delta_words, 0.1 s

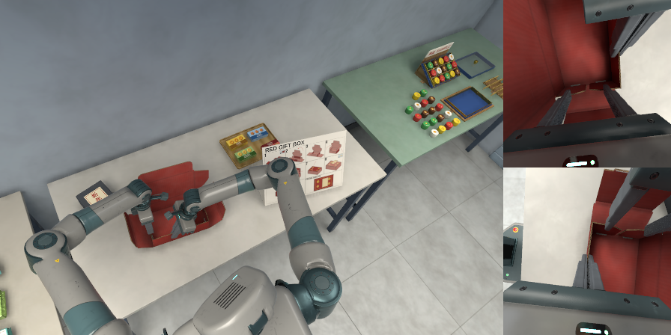R -152 1380 569, -31 94 -13, -39 0 92, 2. L -263 1356 608, 0 100 1, 39 1 -92, 79. Base. Camera 1438, 10 83 56, 99 -12 0

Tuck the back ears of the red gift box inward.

R left 1 down 6 away 2 cw 1 close 2 L right 1 down 7 near 2 tipnear 1 open 1 B500500500
